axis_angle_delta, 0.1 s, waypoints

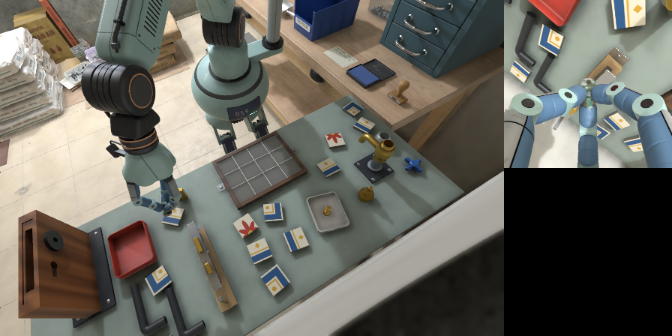R 472 -341 175, 28 -18 -94, -16 96 -23, 6, tips 0 -10 146, 10 6 146, -9 5 146. Base. Camera 757 -217 642, -51 15 -85, 41 91 -9

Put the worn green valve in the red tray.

position: -1.1 -9.6 -4.0; rotation: 0.54 0.65 -0.54 21.5; gripper: 0.0; thumb: 0.0 1.5 -0.9; index: -1.9 -1.1 -1.3; middle: 1.9 -1.1 -1.3
base: 0.0 0.0 0.0
